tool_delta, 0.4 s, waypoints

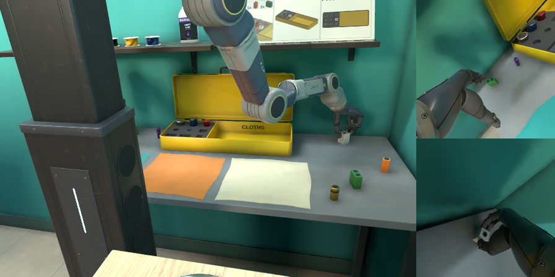R 470 443 1020, 5 100 2, 92 -6 38, 26, tips 15 25 124, 24 66 126, 6 68 125, -10 40 67, -22 39 59. L -395 363 1144, 0 100 0, -51 0 -86, 96, tips 15 12 123, 21 -106 124, 4 -106 125, -13 -107 122, -28 -104 102. Base. Camera 480, -2 39 92, 100 6 0

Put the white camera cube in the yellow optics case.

R500500500500500500484t500509498i499494499m500497500r500500498l501500500 L500500500 B500500500
